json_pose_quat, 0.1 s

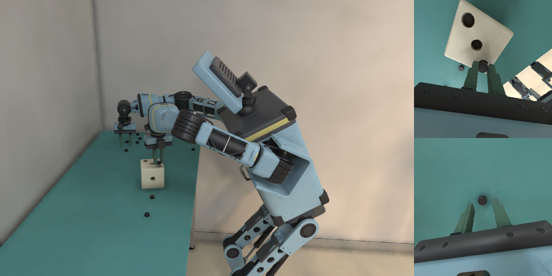R 642 -454 41, 1 0 -100, 100 5 1, 36. L 470 -81 127, -1 0 -100, -95 -31 1, 18. Base. Camera 477 1219 786, -15 -91 -39, -99 14 5
{"right": {"position": [0.642, -0.454, 0.041], "rotation": [0.001, 0.690, 0.723, 0.004], "gripper": 0.036}, "left": {"position": [0.470, -0.081, 0.127], "rotation": [0.002, 0.810, -0.586, -0.006], "gripper": 0.018}, "base": [0.000, 0.000, 0.000]}

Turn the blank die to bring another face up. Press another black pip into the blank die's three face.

{"right": {"position": [0.643, -0.454, 0.040], "rotation": [0.002, 0.690, 0.723, 0.004]}, "left": {"position": [0.469, -0.082, 0.126], "rotation": [0.002, 0.810, -0.586, -0.005], "gripper": 0.010}}
